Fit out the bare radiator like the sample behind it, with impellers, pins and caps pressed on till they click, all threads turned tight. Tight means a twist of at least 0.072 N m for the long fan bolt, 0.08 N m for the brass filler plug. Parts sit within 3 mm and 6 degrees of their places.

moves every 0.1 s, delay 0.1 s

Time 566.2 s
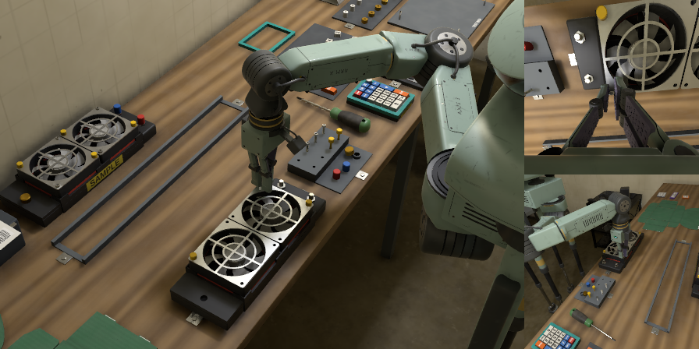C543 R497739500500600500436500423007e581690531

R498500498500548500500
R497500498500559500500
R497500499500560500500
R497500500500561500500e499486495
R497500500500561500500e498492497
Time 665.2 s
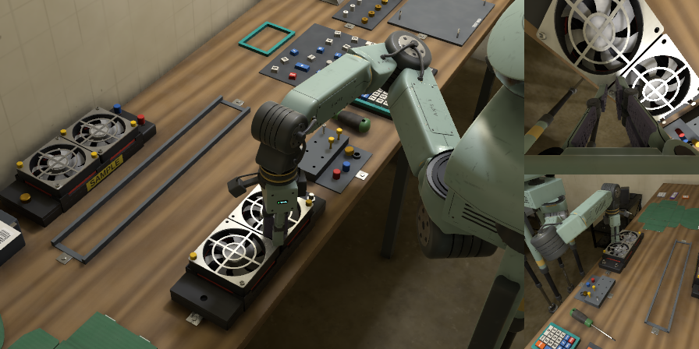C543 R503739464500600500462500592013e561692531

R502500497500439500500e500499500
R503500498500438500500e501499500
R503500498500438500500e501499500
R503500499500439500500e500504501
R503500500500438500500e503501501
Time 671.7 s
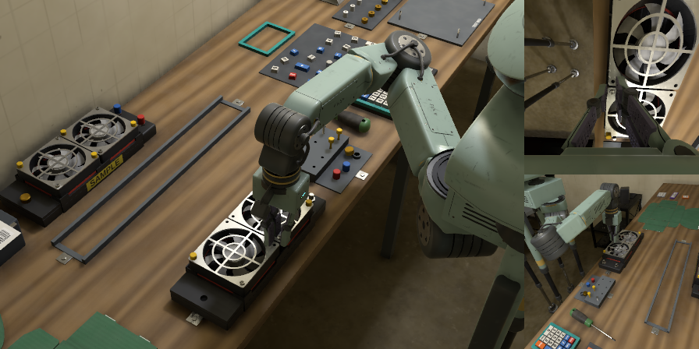C543 R504739463500600500404500528013e561692531

R503500500500439500500e502500500
R503500501500438500500e502502500
R503500502500438500500e503502500
R503501502500439500500e504501500
R503501503500438500500e503505501
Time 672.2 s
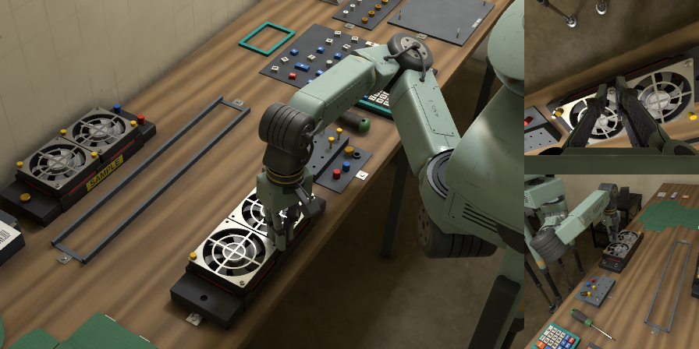C543 R505739463500600500432500427013e563693531

R502500503501441500487e500506501
R500500502500463500500
R500500500500485500500
hold
hold
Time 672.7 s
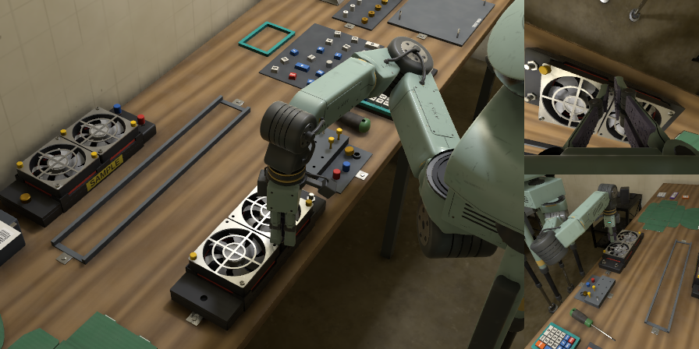C543 R506739464500600500482499402008e563696532

hold
hold
hold
R500500500501504500500
R500500499500525500500e505483497
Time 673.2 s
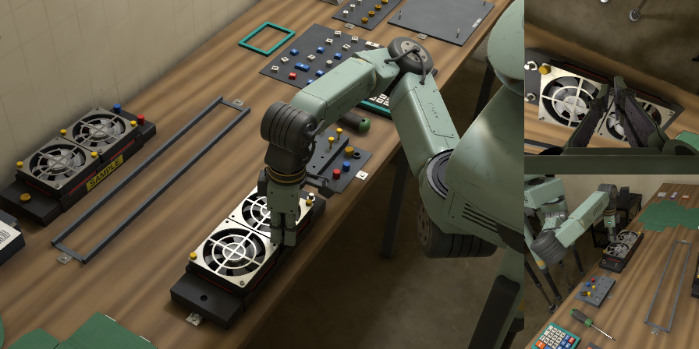C543 R506739464500600500479500402007e563695532

R499500498500547500500
R498500498500559499500
R498500498500562500500
R497500499500563500500e507473492
R497500500500562500500e503484494
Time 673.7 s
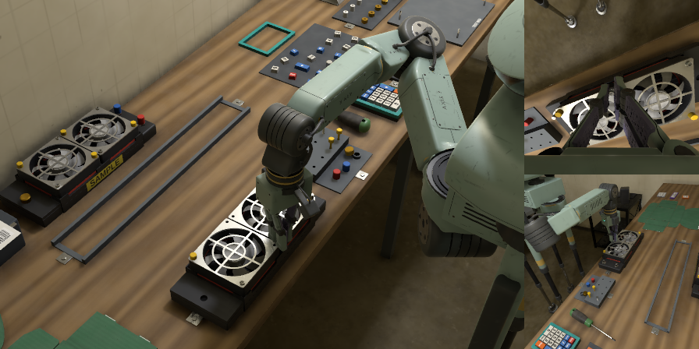C543 R505739463500600500411500454007e566683529

R497500501500561500500e498497498
R497500501500562500500e497503501
R497500502500561500500e499498499
R498500503500562500500e500499499
R498500503500563500500e501501501
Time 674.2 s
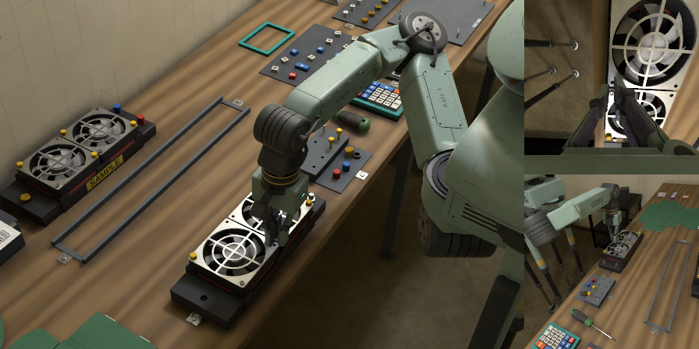C543 R503739463500600500426500567007e566679528

R499500504500563500500e501500500
R500500504500563500500e502501500
R500500504500562500500e503500500
R501500504500561500500e503501500
R502500504500562500500e504501501
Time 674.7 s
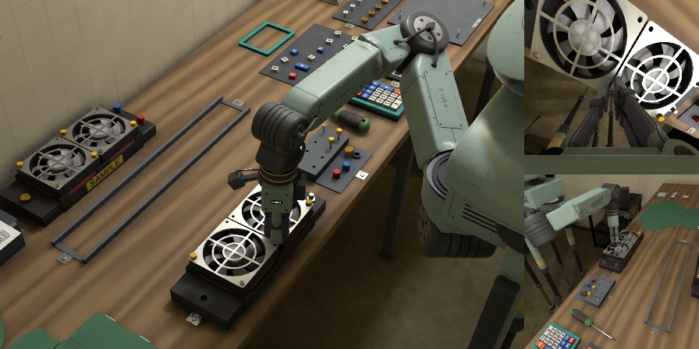C543 R502739465500600500530500596007e567679528

R503500503500561500500e505499500
R503499503500560500500e504501501
R504500502500562500500e504501501
R504500502499563500500e507498500
R504500501499562500500e510484494
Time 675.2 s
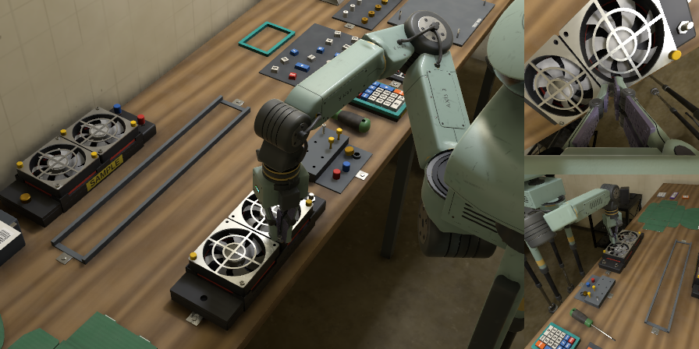C543 R504739466500600500596500527007e569679528

R504499500500558500500e511475490
R502499500500536499500e507481492
R501499500500515499500
hold
hold
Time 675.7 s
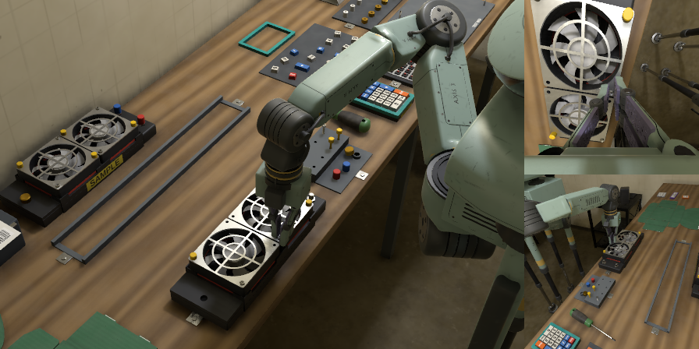C543 R505739466500600500592500461007e573672525

R500499500500499500510
R500499500500499500506
hold
hold
R500500500500496500500
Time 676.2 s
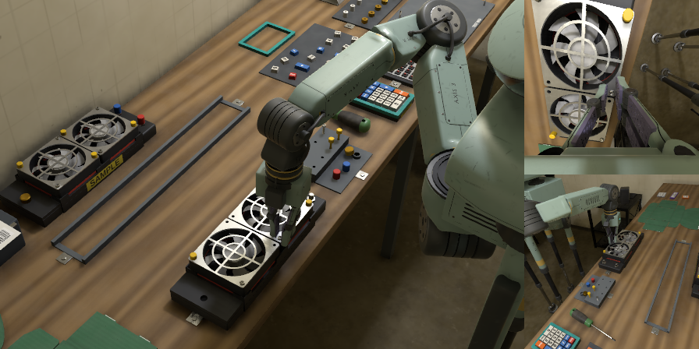C543 R505739466500600500592500461013e573672525

R499500501500475500500
R497500501500453500500
R496500500500440500500e484533512
R497500499501439500500e483534511
R497500498501439500500
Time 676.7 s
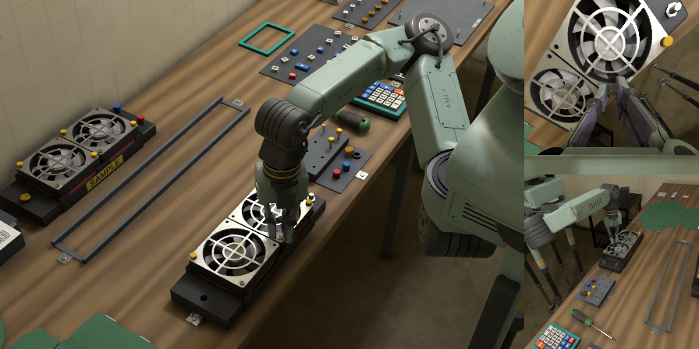C543 R504739466500600500593500537013e567684530

R497500498500437500500
R498500498500438500500e489516502
R499501497500438500500e492508500
R500500496501438500500e496497499
R500500496500439500500e495503500
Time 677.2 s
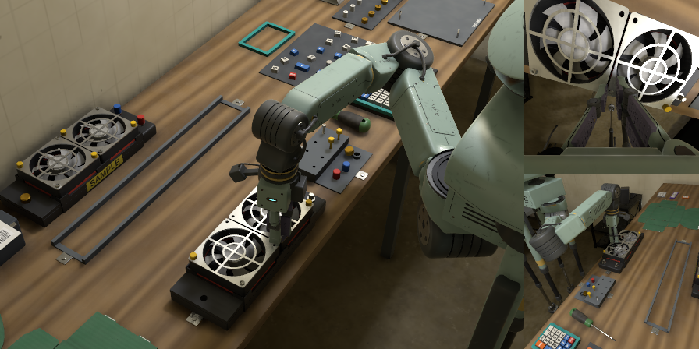C543 R503739464500600500506500600013e562692531

R501500497500438500500e497502500
R501500497500437500500e498503501
R502500497500437500500e499500500
R503500498500439500500e502498500
R503500499500439500500e501503501
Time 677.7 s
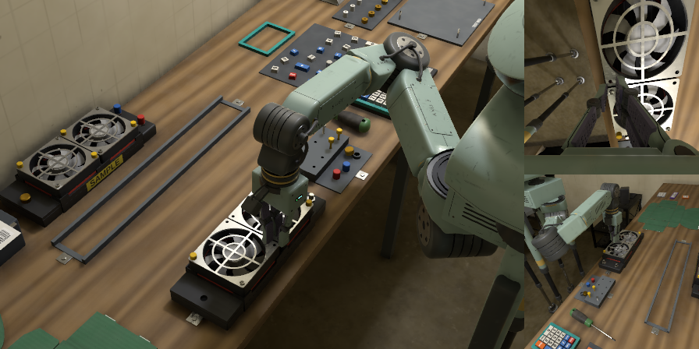C543 R503739463500600500413500550013e561692531

R503500499500438500500e502499500
R503500500500438500500e503497499
R504500501500438500500e504499500
R504500502500437500500e504501500
R503500502500439500500e500506500
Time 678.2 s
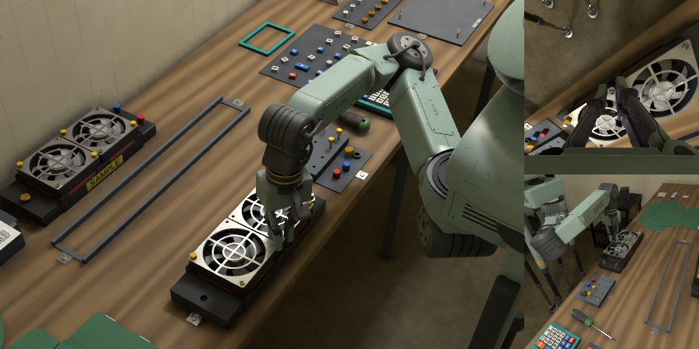C543 R505739463500600500418500443013e563692531

R502500502500438500500e502504501
R501501502500442500487e500506501
R501501502501462500500
R500500501500486500500
hold
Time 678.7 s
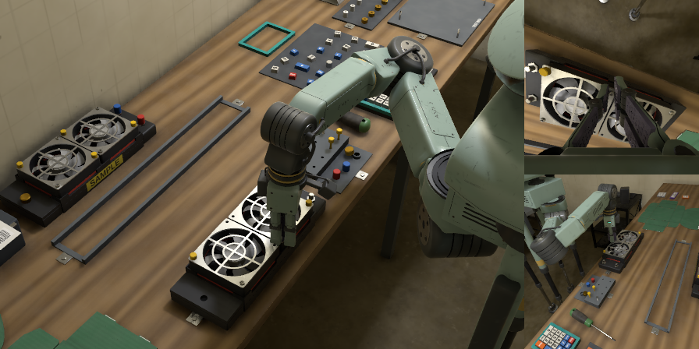C543 R506739464500600500481500402008e563696532

R500500501500500500500
hold
hold
hold
R500500500500505500500
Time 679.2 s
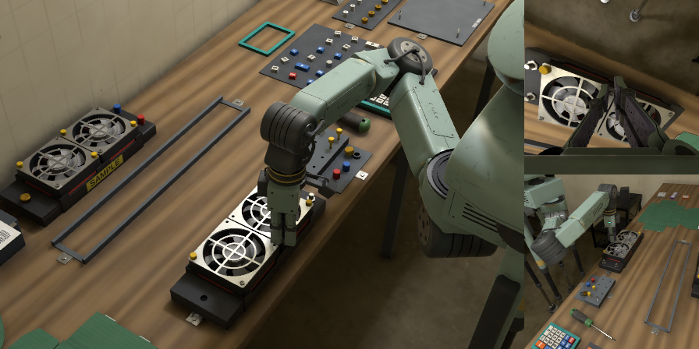C543 R506739464500600500482500402007e563696532

R499500499500526500500
R499500498500548500500
R498500498500559500500e511466493
R497500499500561500500
R497500499500564500500
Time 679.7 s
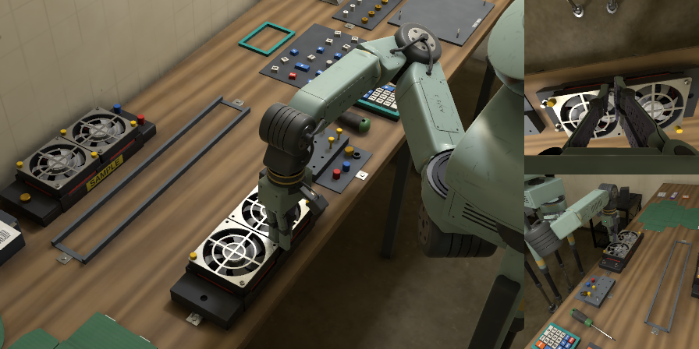C543 R505739463500600500418500443007e566683529

R497500500500563500500e503483494
R497500501500561500500e497498498
R497500502500561500500e496501499
R497500502500563500500e499499500
R498500503500563499500e497503501
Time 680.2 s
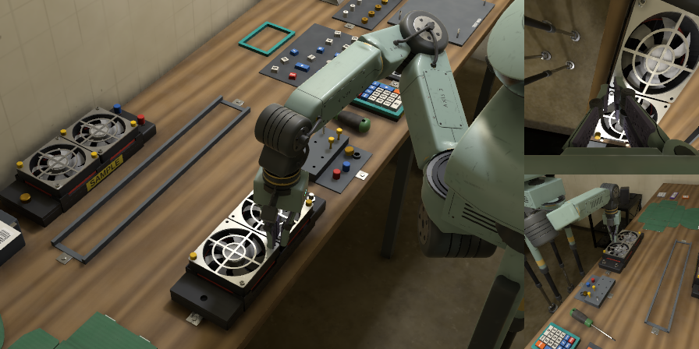C543 R503739463500600500413500549007e566679528

R498500504500564499500e500499500
R499500504500563500500e503499500
R500500504500562500500e501503500
R501500504500562500500e503499499
R502500504500562499500e503499500
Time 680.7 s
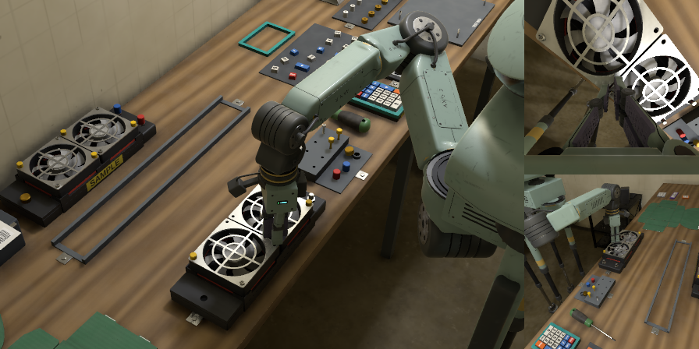C543 R502739464500600500506500600007e567679528

R502500504500563499500e502503501
R503500503500562499500e504499500
R504499503500563500500e504501500
R504499502500562500500e505495498
R504499501500561499500e504497500
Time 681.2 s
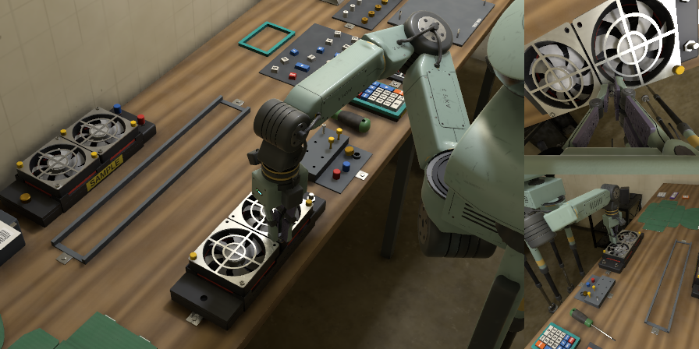C543 R503739466499600500588500547007e569680528

R504499500500562499500e507487496
R504499500500558500500e510479491
R502499499500537500500e508482493
R501499500500514500500
hold
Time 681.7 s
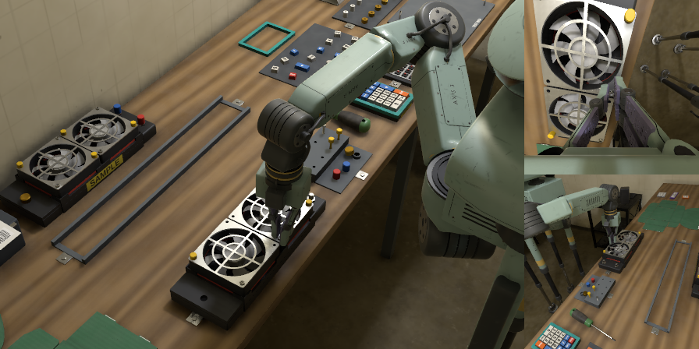C543 R505739466500600500592500461007e572672526

hold
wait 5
R500498500500500500510
R500498500500500500506
hold
hold
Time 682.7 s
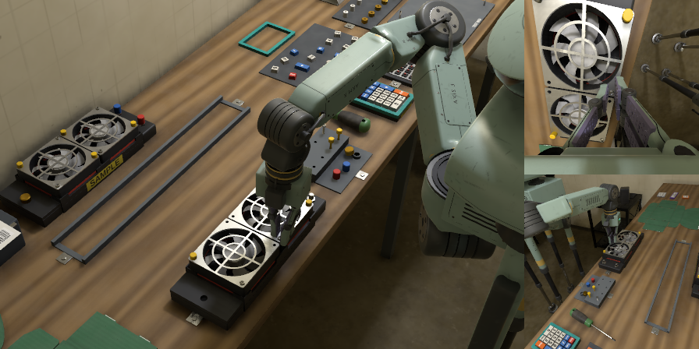C543 R505738466500600500592500461014e572672525

R500500501500487500500
R499500501500466500500
R497500500500451500500
R496500500500446499500e485530511
R497500499500444499500e483531509
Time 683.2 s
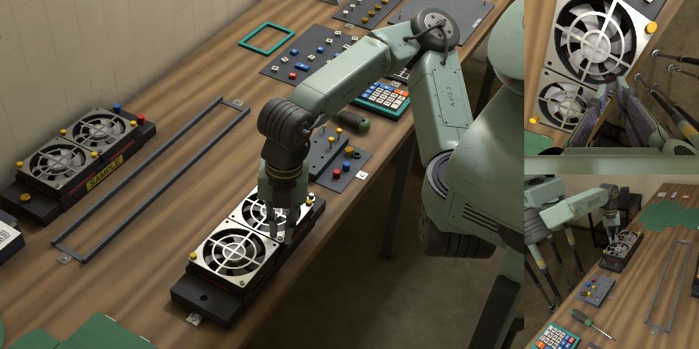C543 R504738466500600500599500511013e569682529

R497500498500443500500
R498500497500443500500
R498500498500443500500e490514502
R498500498500444500500e493508501
R499500497500444500500e496499499
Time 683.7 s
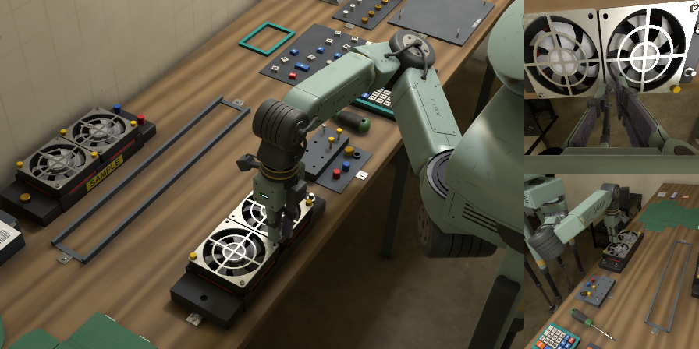C543 R503738465500600500542500591013e562692531

R500500496500444500500e496501500
R501500497500444500500e498498499
R501501497500444500500e498500500
R502502497500444500500e501497500
R501502498500455500486
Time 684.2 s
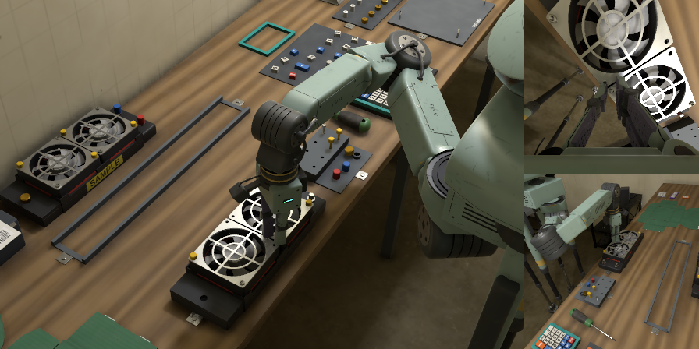C543 R503739464500600500445500584013e561692531

R501501500500478500500
R500500500
hold
hold
hold
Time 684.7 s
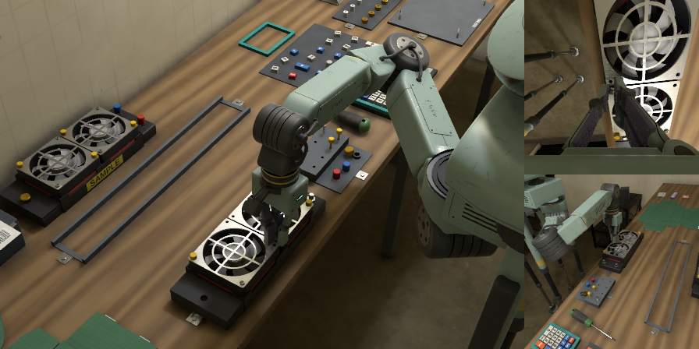C543 R503739463500600500423500564008e561693531

hold
hold
R499499500500512501500
R499499501500533501500
R498499502500549500500
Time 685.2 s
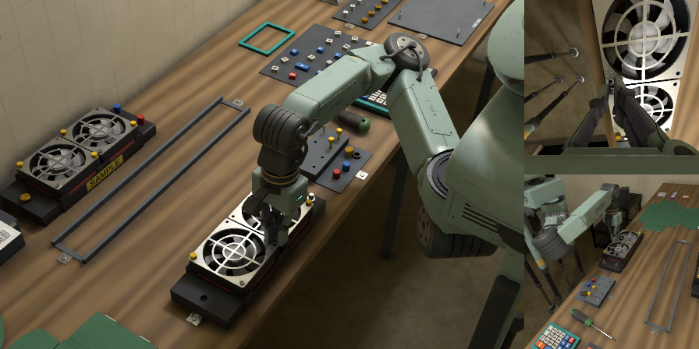C543 R503739463500600500431500573007e562690531

R498499503500556500500
R499499503500556500500
R499499504500556500500e509483495
R500499504501555500500e506491498
R501499504501556500500e503499500
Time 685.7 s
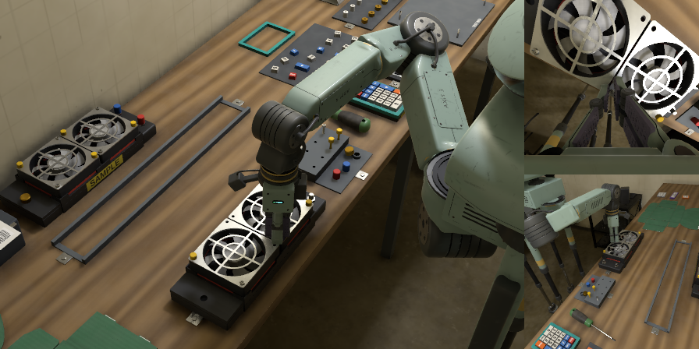C543 R503739465500600499524501597007e567679528

R502499504501556500500e503501501
R502499503500557500500e504500500
R503499503500557500500e505496498
R503499502500557500500e505495498
R504499501500557499500e506489496
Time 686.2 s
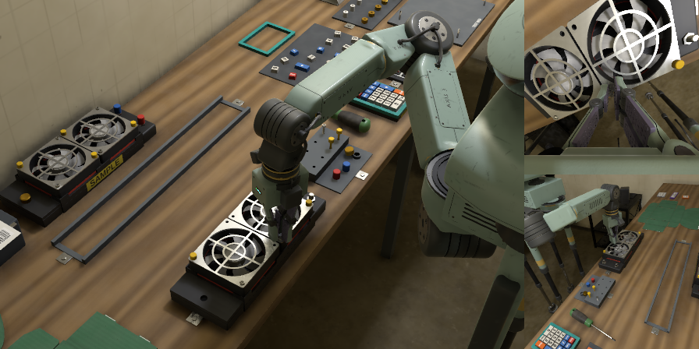C543 R504739466499600500595501531008e570679528

R504499500500556499500e504493497
R503499500500545499500e503495498
R502499500500524500500
hold
hold
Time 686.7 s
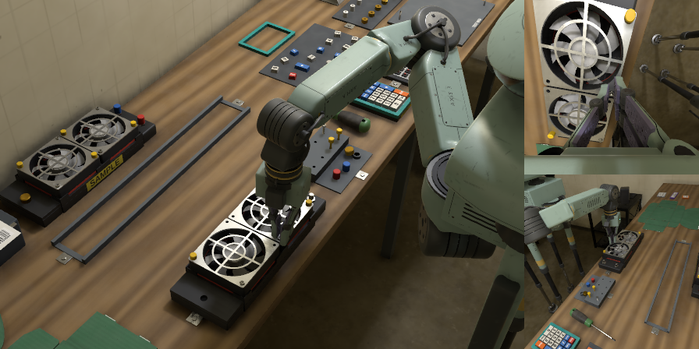C543 R505739466500600500592500461007e572676527

R500499500500500500510
R500499500500500500507
hold
hold
hold
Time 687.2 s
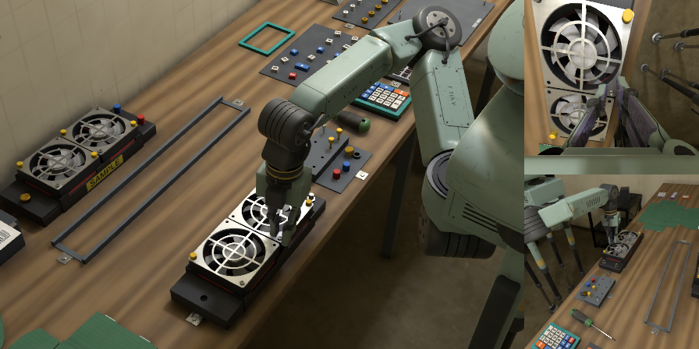C543 R505739466500600500592500461014e572676527

R500496500
R500492501500499500500
R502489505500495500500
R504490511500489500500
R506494521500479500500
R508498531500469500500e520531510
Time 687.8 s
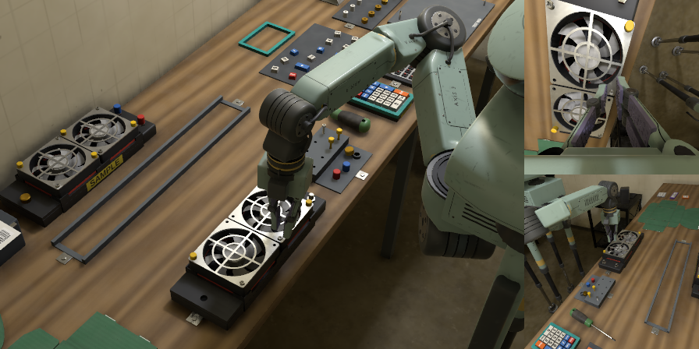C543 R506734469500600500596500472014e576679528

R511500539500461499500
R512500543501457500500e533525504
R513500546501454500500e540508497
R514500546501453500500e541498492
R513500545501454500500e536495490
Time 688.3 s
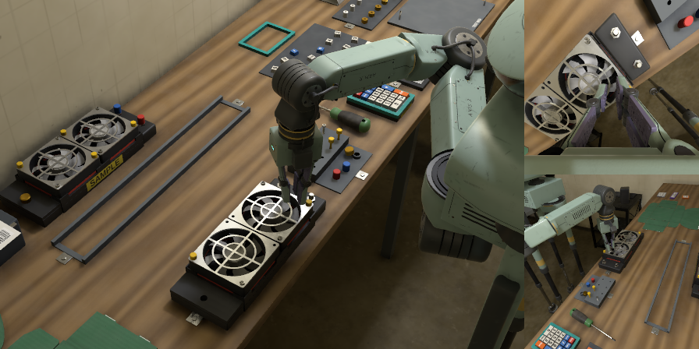C543 R512734491500600500590500544014e594689529

R513500546501453500500e532497490
R513500545501454500500e527499491
R513500545501454500500e522501492
R513500545501454500500e519499492
R513500544501454500500e516497492
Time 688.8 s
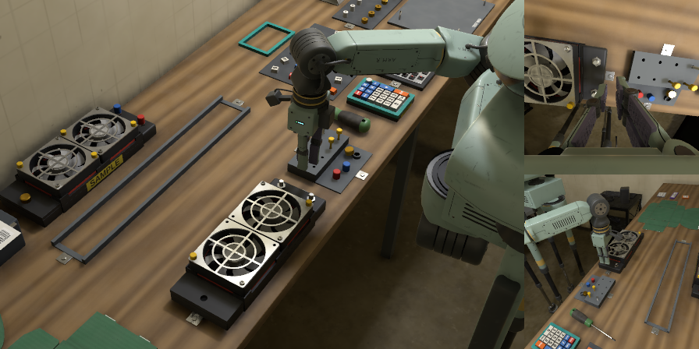C543 R519734515500600500528501596014e608689525

R513500545501454500500e513497493
R512500544501454500500e510499495
R513500544501454499500e507500497
R513500544501454500500e503503499
R511501540500459500500e502497498
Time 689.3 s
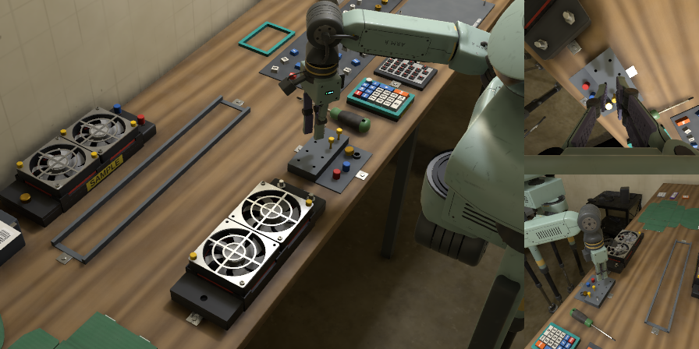C543 R526734538500600500448500585014e613689522

R509502533500466500500e501498499
R506508521501478500500e501502500
R503515511501488500500e503509501
R501513504501495500500
R500507501
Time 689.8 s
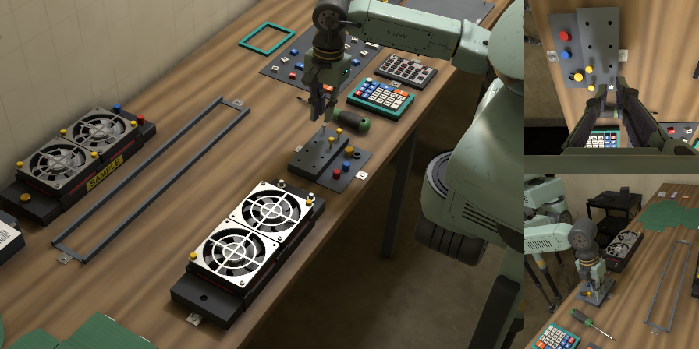C543 R529739551500600499416500555014e614691523

hold
hold
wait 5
R500501499
hold
hold
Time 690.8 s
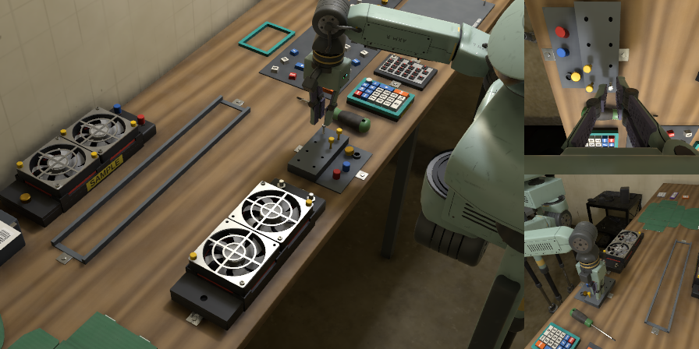C543 R529740550500600500416500554014e614691523

hold
R500504499
R500508498
R501510499
R501509500
R500505500
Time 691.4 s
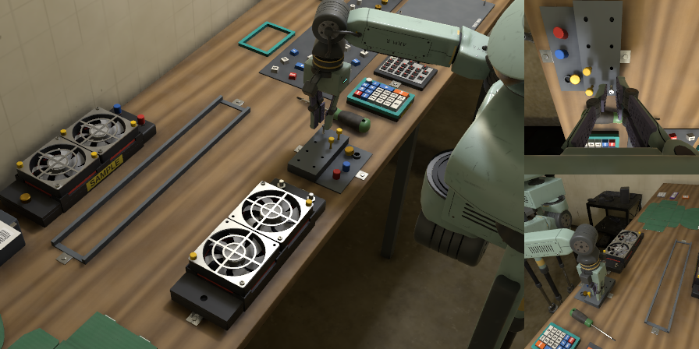C543 R530743550500600500416500554014e615693523

R499502500
hold
R500500500500500500486
hold
hold
